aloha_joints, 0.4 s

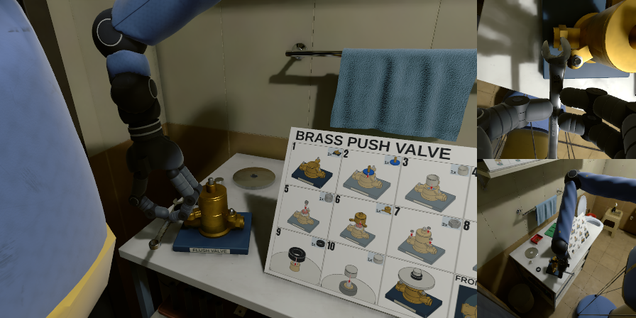R joints 91 3 -122 114 -68 -9 -84, 511 65 902, 1 -14 -99, 22 -96 14, 6, tips 0 -16 159, 15 13 161, -15 12 161. Torso joints 871. Camera 69 -281 1276, 84 36 -42, 37 -93 -4
[1.597, 0.048, -2.121, 1.989, -1.193, -0.154, -1.460, 0.04, 0.000, -0.016, 0.159, 0.015, 0.013, 0.161, -0.015, 0.012, 0.161, 0.871]

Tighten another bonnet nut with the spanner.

[1.594, 0.065, -2.122, 2.010, -1.194, -0.166, -1.447, 0.00, 0.000, -0.010, 0.156, 0.015, 0.008, 0.158, -0.015, 0.007, 0.158, 0.871]
